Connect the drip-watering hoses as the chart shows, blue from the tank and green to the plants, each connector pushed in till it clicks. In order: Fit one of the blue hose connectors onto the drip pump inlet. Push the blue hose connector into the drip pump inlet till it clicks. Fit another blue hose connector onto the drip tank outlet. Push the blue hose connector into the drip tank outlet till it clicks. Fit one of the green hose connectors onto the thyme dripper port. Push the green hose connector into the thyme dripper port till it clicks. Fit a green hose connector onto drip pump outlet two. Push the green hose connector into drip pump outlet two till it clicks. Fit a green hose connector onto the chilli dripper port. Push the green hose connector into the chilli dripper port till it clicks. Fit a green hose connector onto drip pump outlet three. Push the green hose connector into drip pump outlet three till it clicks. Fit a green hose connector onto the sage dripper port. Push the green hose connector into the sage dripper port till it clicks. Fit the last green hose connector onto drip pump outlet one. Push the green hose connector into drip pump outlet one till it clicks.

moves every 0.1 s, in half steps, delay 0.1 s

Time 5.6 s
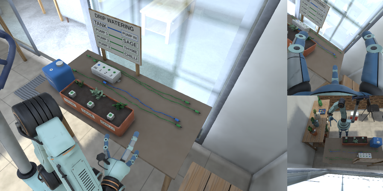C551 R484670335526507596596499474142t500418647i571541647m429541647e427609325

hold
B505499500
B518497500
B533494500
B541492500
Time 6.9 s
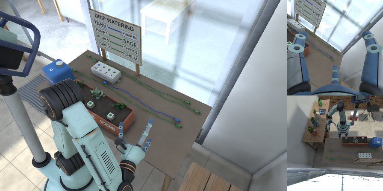C551 R497670348526507596596499474142t500418647i571541647m429541647e441609339

hold
R503498501494490506500t500507500i494497500m506497500
R506498506486478511500t500512500i490494500m510494500
R510502513479468515500t500511500i490494500m510494500
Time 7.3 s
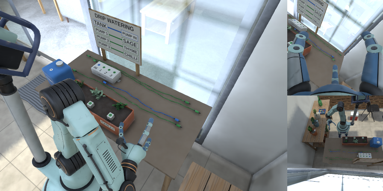C551 R497670349521511597598501479140t500422647i568539647m432539647e441609339

R514508519476460518500t500509499i491495499m509495499
R522518528469452519500t500506500i491495500m509495500
R529526539464446518500t500505500i490495500m510495500
R531532546462444514500t500506500i490494500m510494500
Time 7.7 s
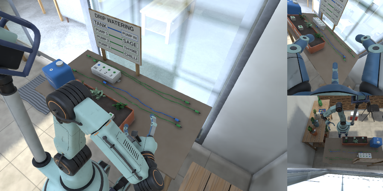C551 R501674355480535591598515516111t500434647i554531647m446531647e449611338

R532534551464444511500t500507500i490494500m510494500
R531538554464444506500t500508500i490494500m510494500
R533544557464444503500t500508500i490494500m510494500
R534546562467442500500t500508500i490494500m510494500
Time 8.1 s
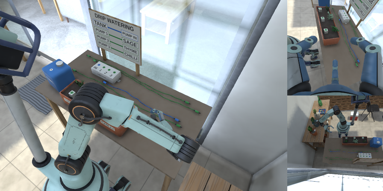C551 R507683366443555561582530549087t500443647i542524647m458524647e464617341

R534546562468442494500t500508500i490494500m510494500
R532550563469440491500t500508500i489494500m511494500
R530552564470440490500t500510500i489494500m511494500
R530552564474440488500t500512500i489494500m511494500
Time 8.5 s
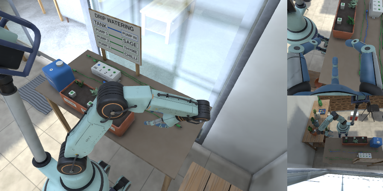C551 R514694378428568515555542573062t500453647i530518647m470518647e478627353

R530554564476438484500t500512500i490494500m510494500
R529554562478438483500t500512500i495497500m505497500
R529556562479438482500t500512500i495497500m505497500
R529558562484436482500t500512500
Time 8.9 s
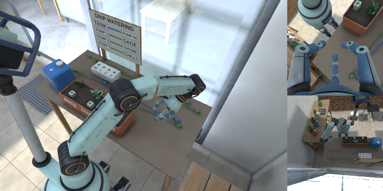C551 R521706390441575470522551583039t500468647i522513647m478513647e484640370

R528560560486434481500t500507498i489493496m511493496
R527560559487434480500t500504500i499499500m501499500
R528558556490436480500t500502500
R529560555492434479500
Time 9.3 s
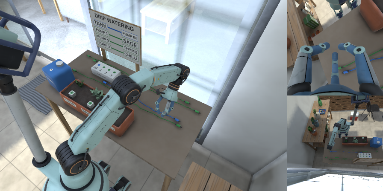C551 R528718401470576443493558581025t500476646i516509646m484509646e483648382

R528560553496434479500
R527560551499432479500i501501500m499501500
R528562549499432479500
R529562543499432479500
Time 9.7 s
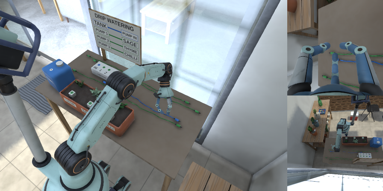C551 R535731413512575435464564568029t500477646i519511647m481511647e476652392

R529562539500432481500
R527560535504434483500
R524558530506440487500
R520552521504454491500
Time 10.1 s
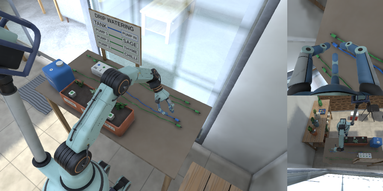C551 R543746424554571455443571542030t500477647i520511647m480511647e469650396

R519546512503468493500
R515538505502482496500
R510526496
R504512495
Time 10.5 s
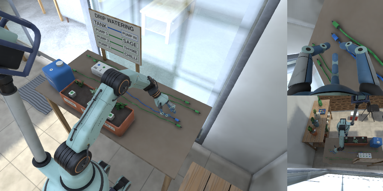C551 R547753427563569464440572534030t500477646i520511647m480511647e470651397

R502504496
R502502499
hold
hold
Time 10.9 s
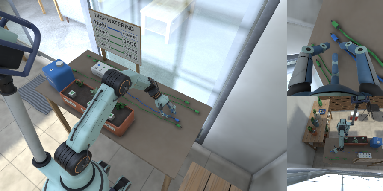C551 R547754426563569465440572534030t500477646i520511647m480511647e471652397

hold
R505500490t500503499i496497498m504497498
R513500483t500513495i484490492m516491492
R518502477t500504499i494496498m506497498
R522506475t500513494i483491491m517490491
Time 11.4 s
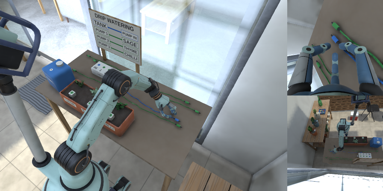C551 R548754425563569465440572534021t500480645i515509645m484509645e471652396

R522514479t500499501i501501501m499500501
R520520483501498502500t500496503i508505504m492504504
R514522489m490507506
R507520493
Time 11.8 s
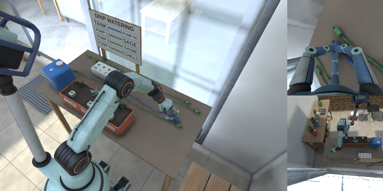C551 R554758419562570465439572534013t500484645i512507644m488506644e475654395

R503514498
R502510499t500499500
Ri501501501
Rm498503501
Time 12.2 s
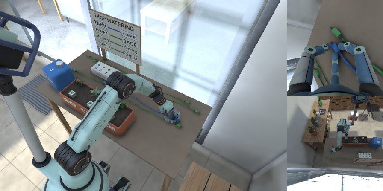C551 R554760419563570465439571534020t500481647i516508646m484508646e475655395

Ri501503502
Ri501504502
Rm497504502
Rt500504500i490496500m509496500
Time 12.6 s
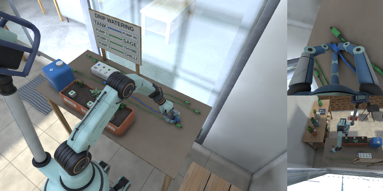C551 R554760419562570465439571534020t500481647i516507646m484508646e476655395

Ri482492490m516492492
Ri483492490
Ri486496491m512497493
Ri488501494m512501495
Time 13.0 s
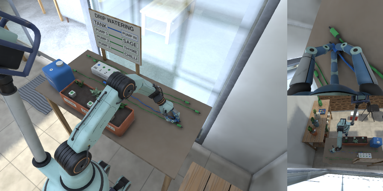C551 R554761419562570465439571534011t500484647i511502644m487503645e476655395

Rt500502500m512501495
hold
hold
hold
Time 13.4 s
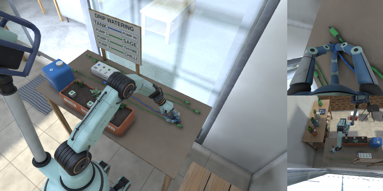C551 R554760419562570465439571534011t500485647i512503644m487504645e476655395

hold
Rt500499500i482494489m518493489
hold
Rt500498499
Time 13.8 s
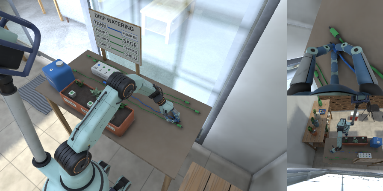C551 R554760419563570465439571534011t500485647i512502644m487504645e476655395

hold
Rt500501498i483497490m517496490
Rt500503499
Rt500505500
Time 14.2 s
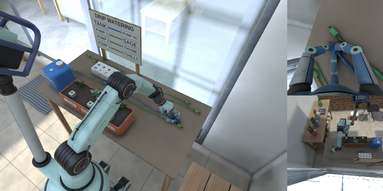C551 R554761419562570465439571534011t500483646i511500643m488502644e476655395

hold
hold
Rt500501500
hold
